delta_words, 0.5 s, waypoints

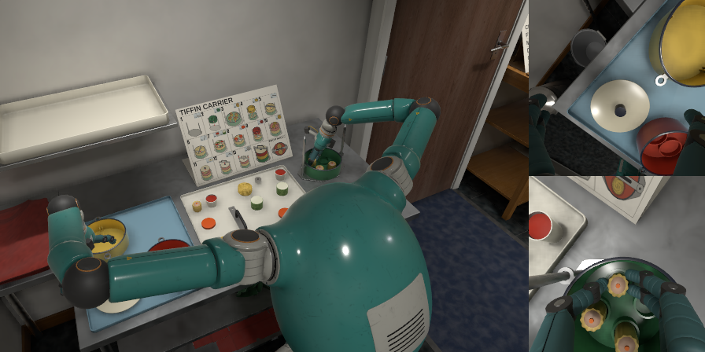R 180 1002 1273, -28 95 12, 42 1 91, 22, tips 0 -20 145, 12 19 146, -12 20 146. L -495 935 706, 0 100 1, 38 -1 92, 126, tips 0 95 131, 12 -95 133, -12 -95 134. Base. Camera 1844, -1 65 76, 100 1 0

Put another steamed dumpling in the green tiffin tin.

R down 1 tipaway 0 open 9t500496500i500504500m500504500 L right 0i500500500m500500500 B500500500
